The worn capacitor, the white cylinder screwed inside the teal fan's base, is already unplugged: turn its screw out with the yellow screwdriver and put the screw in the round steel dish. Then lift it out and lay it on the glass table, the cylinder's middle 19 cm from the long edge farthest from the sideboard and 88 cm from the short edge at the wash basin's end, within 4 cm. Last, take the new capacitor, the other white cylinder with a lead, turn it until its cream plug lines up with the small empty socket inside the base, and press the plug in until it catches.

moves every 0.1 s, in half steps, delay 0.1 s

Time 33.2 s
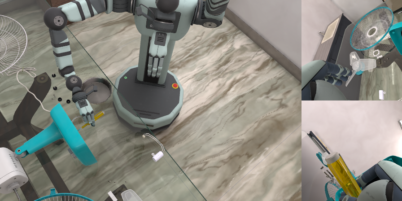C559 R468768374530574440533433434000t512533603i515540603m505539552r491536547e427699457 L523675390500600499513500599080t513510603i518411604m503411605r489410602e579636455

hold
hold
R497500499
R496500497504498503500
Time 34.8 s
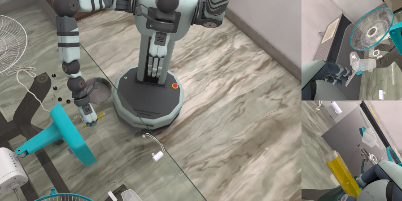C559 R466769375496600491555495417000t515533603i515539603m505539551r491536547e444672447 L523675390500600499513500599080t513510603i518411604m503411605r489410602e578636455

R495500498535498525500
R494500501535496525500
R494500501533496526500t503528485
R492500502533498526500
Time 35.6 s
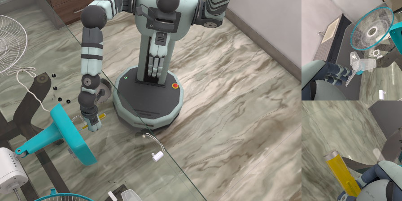C559 R465769376461585535552551432000t515533604i515539603m505539551r491536547e471673433 L523675390500600499513501599080t513510603i518411604m503411605r489410602e578636455

R492498502533498526500
R492498502533498526500
R492498502532498524500t501528485
R494498501532498524500
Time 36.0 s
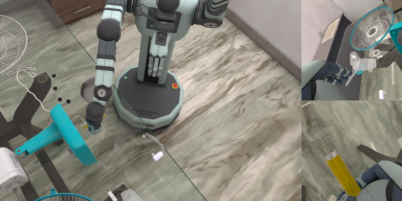C559 R464768377446567551542574448000t515533604i515539603m505539551r491536547e484684428 L523675390500600499513501599080t513510603i518411604m503411605r489410602e578636455

R494498501533498526500
R495498503529498523500
R496498506518498513500
hold
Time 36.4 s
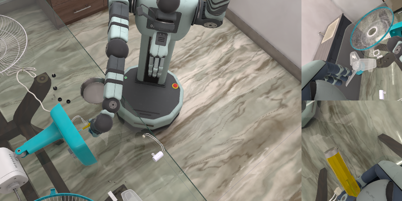C559 R463768376436545562530589467000t515533603i515540603m505539551r491536547e489707426 L523675390500600499513501599080t513510603i518411604m503411605r489410602e578636455

R495494507501502502500
hold
hold
R496496506
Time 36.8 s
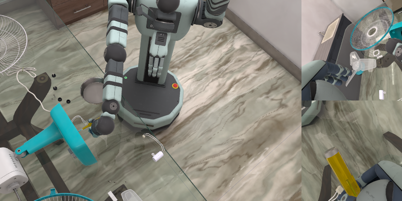C559 R463768376434541563529591470000t515533603i515540603m505539551r491536547e488712426 L523675390500600499513501599080t513510603i518411604m503411605r489410602e578636455

R497494508
R500494509496504497500t500528485
R499494507483506488500
R498494505473506482500
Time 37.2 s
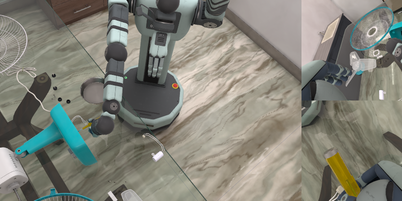C559 R463768377435543563529591469000t515533603i515540603m505539551r491536547e490708426 L523675390500600500513500599080t513510603i518411604m503411605r489410602e578636455

R500492504470504479500
R500496504469504478500
R499496503468506476500
R498496501468506476500
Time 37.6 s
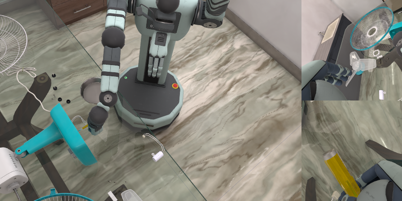C559 R463768377444564554540577451000t513533603i515540603m505539551r491536547e485687427 L523675390500600500513500599080t513510603i518411604m503411605r489410602e578636455

R498496501468506476500
R498496501468506476500
R498496501468506476500t503528485
R498498501468504476500
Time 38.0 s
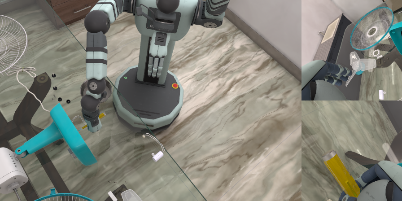C559 R464769376459583538550555433000t513533603i515540603m505539552r491536547e470674433 L523675390500600500513500599080t513510603i518411604m503411605r489410602e579636455

R498498501468504476500
R498498501468506476500
R498498501468506476500
R498498501469504478500
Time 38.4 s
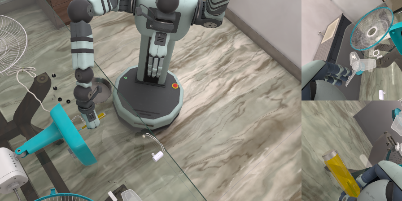C559 R465769376476595518555529422000t513533603i515540603m505539552r491536547e456671440 L523675390500600500513500599080t513510603i518411604m503411605r489410602e578636455

R498498501469504478500
R498500501468504476500
R498500501468504476500
R498500501469504478500t504528485
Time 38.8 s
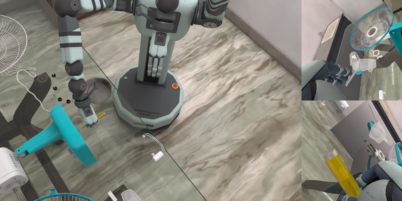C559 R466769375493600495555500417000t513533603i515540603m505539552r491536547e442673448 L523675390500600500513500599080t513510603i518411604m503411605r489410602e578636455

R498500501469504478500
R499500503468504476500
R499502503468504476500
R499502503469504478500
